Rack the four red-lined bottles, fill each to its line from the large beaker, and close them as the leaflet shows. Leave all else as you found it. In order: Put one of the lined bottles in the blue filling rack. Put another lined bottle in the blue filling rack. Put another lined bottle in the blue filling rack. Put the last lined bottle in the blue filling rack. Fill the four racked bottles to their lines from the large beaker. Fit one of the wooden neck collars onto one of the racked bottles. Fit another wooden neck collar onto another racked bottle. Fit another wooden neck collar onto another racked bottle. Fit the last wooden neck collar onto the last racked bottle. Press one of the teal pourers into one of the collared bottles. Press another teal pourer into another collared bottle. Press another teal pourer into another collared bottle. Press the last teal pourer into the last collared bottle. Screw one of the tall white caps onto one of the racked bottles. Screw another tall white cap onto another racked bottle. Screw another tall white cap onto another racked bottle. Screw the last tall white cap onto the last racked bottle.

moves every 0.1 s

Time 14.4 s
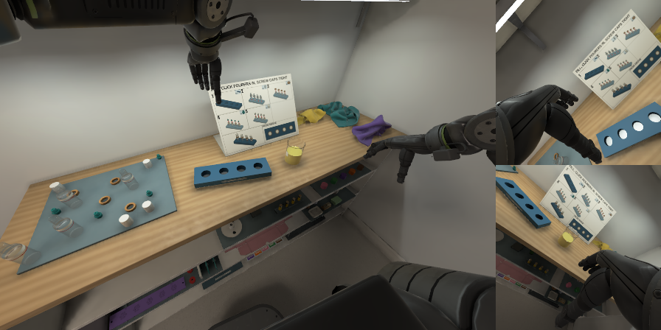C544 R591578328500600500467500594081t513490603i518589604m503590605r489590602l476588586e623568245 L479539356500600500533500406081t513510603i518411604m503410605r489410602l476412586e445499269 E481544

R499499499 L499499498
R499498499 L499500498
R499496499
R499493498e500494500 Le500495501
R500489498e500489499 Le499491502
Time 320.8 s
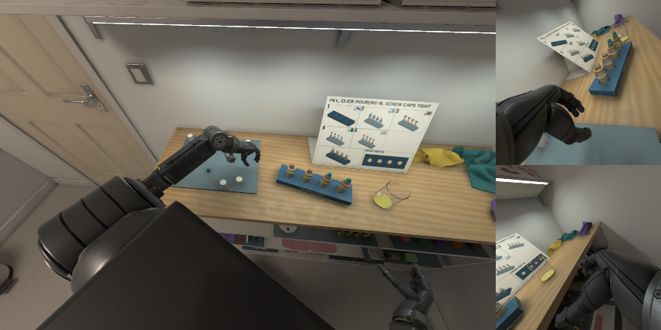C553 R608638263502534594600500498081t513490603i518589604m504590605r489590602l476588586e555610155 L501634358519598493417513446027t512481605i520441606m505441606r492466555l482467550e421606301 E536552

L389528511501473512500e457494444
L394521506502476513500e461489450
L404514502502480513500
L419508500502484513500
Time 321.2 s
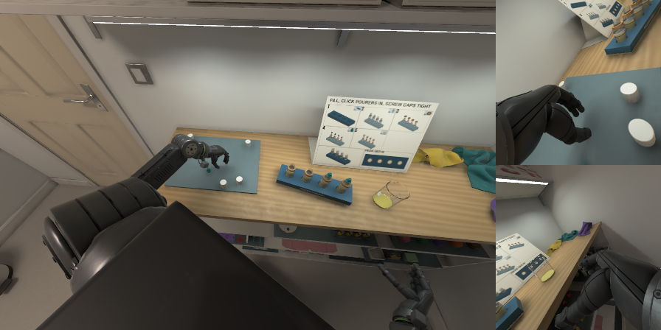C553 R608638264502534594600500498081t513490603i518589604m504590605r489590602l476588586e556610155 L469641360509600498432505427027t512481605i520441606m505441606r492466555l482467550e409604285 E536552

L438504499502488511500
L460501499
L479500499
hold
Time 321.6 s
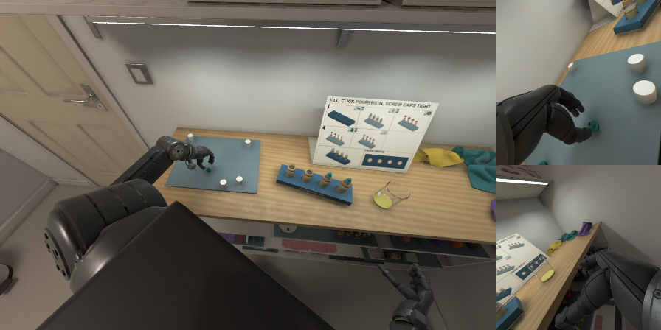C553 R608638264502534594600500498081t513490603i518589604m504590605r489590602l476588586e556610155 L456642360501600500438501422027t512481605i520441606m505441606r492466555l482467550e404601278 E536552

L498500500500499501500
hold
L500500499
L500499499
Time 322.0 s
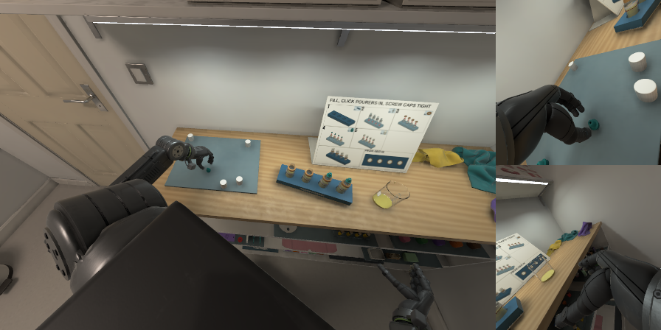C553 R608638264502534594600500498081t513490603i518589604m504590605r489590602l476588586e556610155 L455642360501600500438500421027t512481605i520441606m505441606r492466555l482467550e404601278 E536552

L500499499
hold
hold
hold
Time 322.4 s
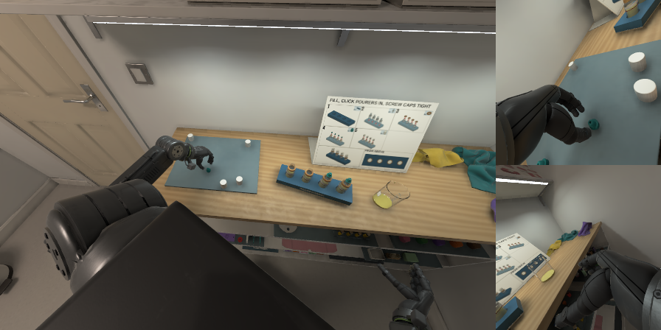C553 R608638264502534594600500498081t513490603i518589604m504590605r489590602l476588586e556610155 L455642360501600500438500421027t512481605i520441606m505441606r492466555l482467550e404601278 E536552

hold
hold
hold
hold
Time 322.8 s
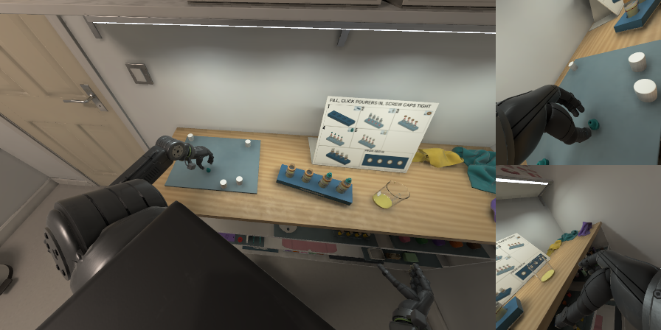C553 R608638264502534594600500498081t513490603i518589604m504590605r489590602l476588586e556610155 L455642360501600500438500421027t512481605i520441606m505441606r492466555l482467550e404601278 E536552

hold
hold
hold
hold
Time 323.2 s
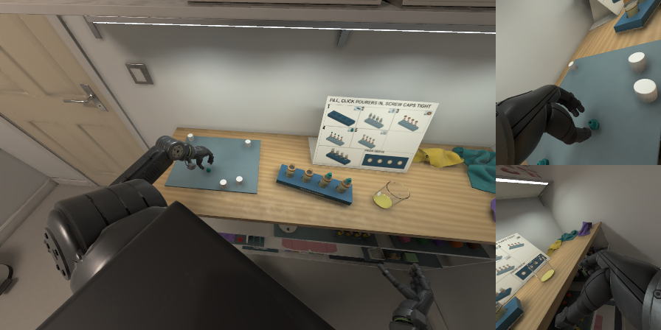C553 R608638264502534594600500498081t513490603i518589604m504590605r489590602l476588586e556610155 L455642360501600500438500421027t512481605i520441606m505441606r492466555l482467550e404601278 E536552

hold
hold
hold
hold
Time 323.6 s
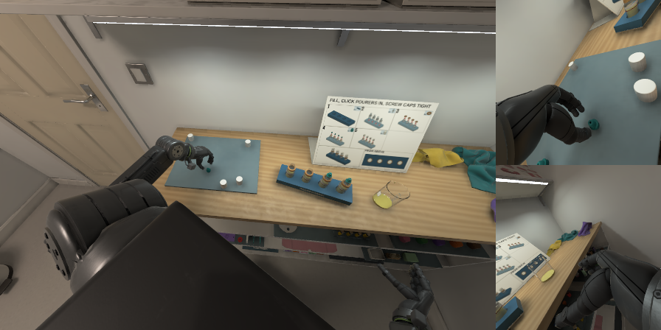C553 R608638264502534594600500498081t513490603i518589604m504590605r489590602l476588586e556610155 L455642360501600500438500421027t512481605i520441606m505441606r492466555l482467550e404601278 E536552

L502505498
L503510497
L503515497500500501500
L502517498
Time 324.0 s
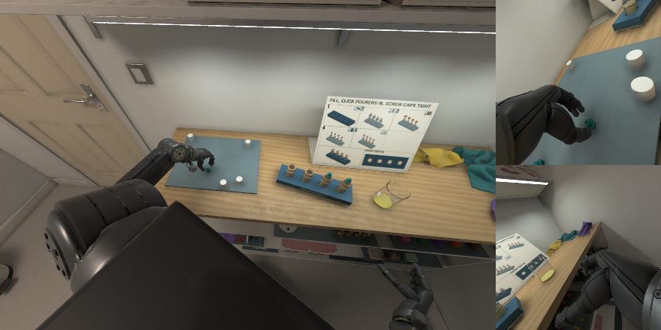C553 R608638264502534594600500498081t513490603i518589604m504590605r489590602l476588586e556610155 L456645360500600500438500421027t512481605i520441606m505441606r492466555l482467550e404602278 E536552

L501515498
L500511499
L500506499
hold
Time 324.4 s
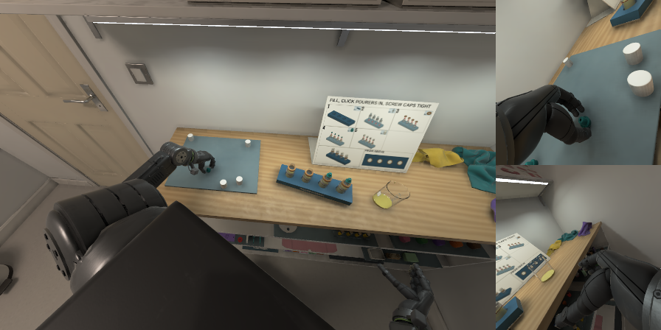C553 R608638264502534594600500498081t513490603i518589604m504590605r489590602l476588586e556610155 L456648359500600500438500421027t512481605i520441606m505441606r492466555l482467550e405603277 E536552

hold
hold
hold
hold
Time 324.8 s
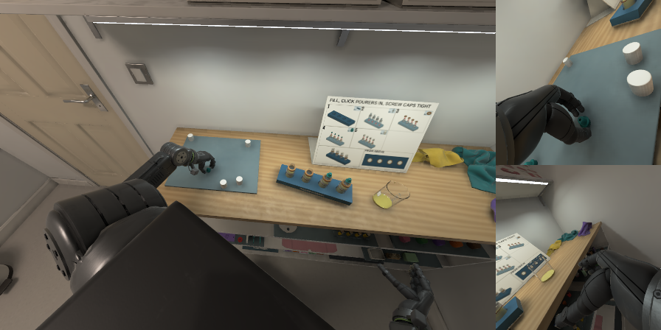C553 R608638264502534594600500498081t513490603i518589604m504590605r489590602l476588586e556610155 L456648359500600500438500421027t512481605i520441606m505441606r492466555l482467550e405603277 E536552

hold
L501500500
hold
hold
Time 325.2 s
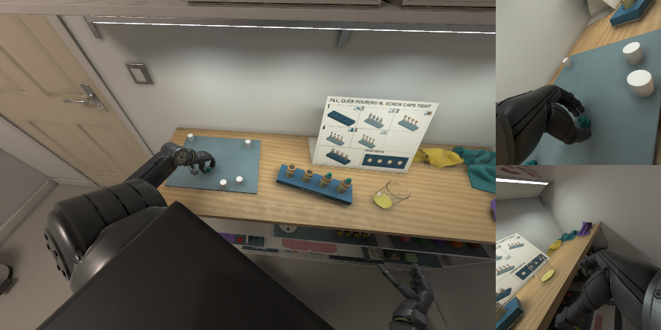C553 R608638264502534594600500498081t513490603i518589604m504590605r489590602l476588586e556610155 L456648360500600500438500421027t512481605i520441606m505441606r492466555l482467550e405603277 E536552

hold
hold
hold
hold
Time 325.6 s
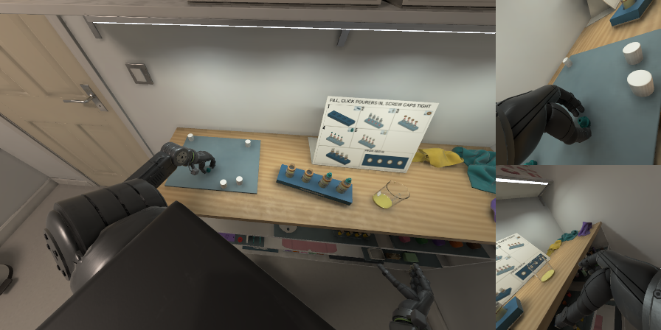C553 R608638264502534594600500498081t513490603i518589604m504590605r489590602l476588586e556610155 L456648360500600500438500421027t512481605i520441606m505441606r492466555l482467550e405603277 E536552

hold
hold
hold
hold
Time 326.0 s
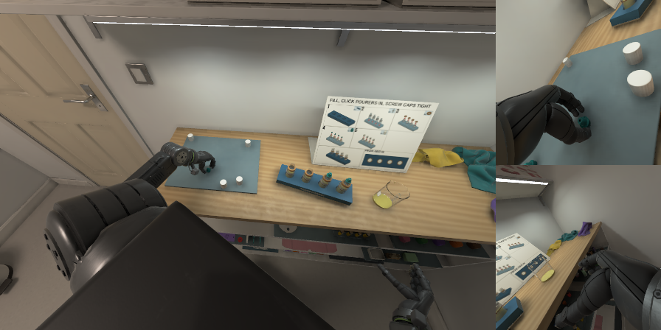C553 R608638264502534594600500498081t513490603i518589604m504590605r489590602l476588586e556610155 L456648360500600500438500421027t512481605i520441606m505441606r492466555l482467550e405603277 E536552

hold
hold
hold
hold
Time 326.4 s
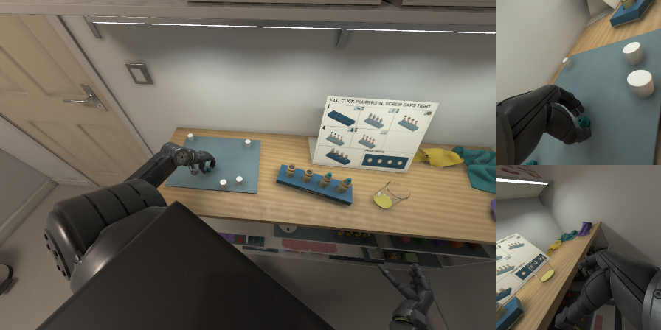C553 R608638264502534594600500498081t513490603i518589604m504590605r489590602l476588586e556610155 L456648360500600500438500421027t512481605i520441606m505441606r492466555l482467550e405603277 E536552

hold
hold
hold
hold
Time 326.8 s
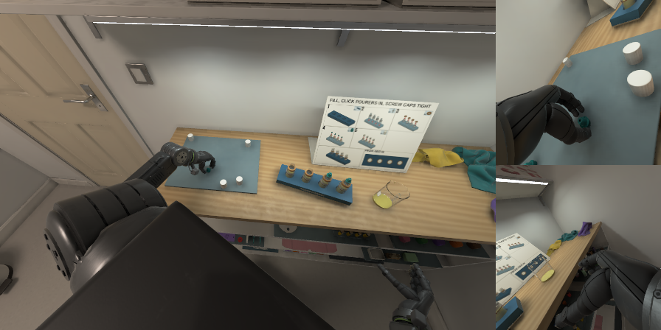C553 R608638264502534594600500498081t513490603i518589604m504590605r489590602l476588586e556610155 L456648360500600500438500421027t512481605i520441606m505441606r492466555l482467550e405603277 E536552

hold
hold
hold
hold
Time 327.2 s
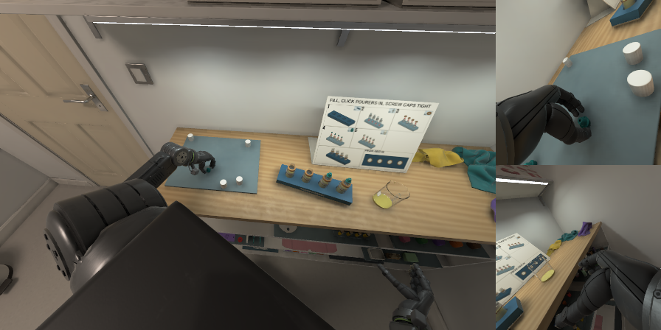C553 R608638264502534594600500498081t513490603i518589604m504590605r489590602l476588586e556610155 L456648360500600500438500421027t512481605i520441606m505441606r492466555l482467550e405603277 E536552

hold
hold
Lt501494500i500505500m500505500
Li500506500m500506500
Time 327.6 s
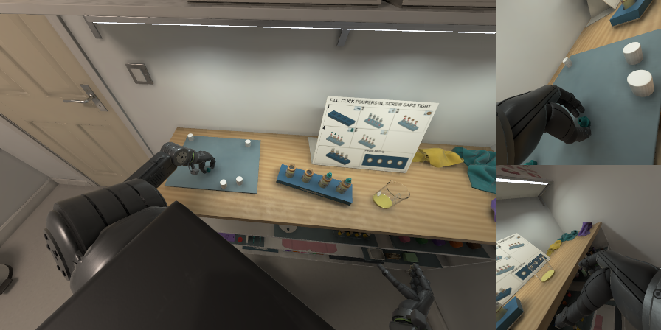C553 R608638264502534594600500498081t513490603i518589604m504590605r489590602l476588586e556610155 L456648360500600500438500421022t512478605i520444606m505443606r492466555l482467550e405603277 E536552

Lt500494500i500506500m500506500
Lt500494500i500506500m500506500
Lt500495500i500506500m500506500
Lt500494500i500506500m500506500
